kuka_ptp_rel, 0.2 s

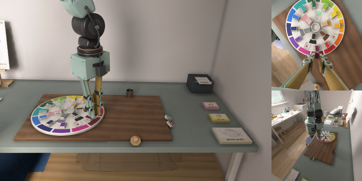R joints 11 26 128 -1 25 82, 597 -114 80, 2 -1 -100, 100 -3 2, 18. Torso joints 51. Base. Camera 68 -699 566, 72 53 -45, 61 -79 5

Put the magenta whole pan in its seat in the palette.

PTP_REL {A1 -1.27, A2 -1.32, A3 3.97, A4 -0.29, A5 -2.62, A6 9.08}
GRIP(12.6)
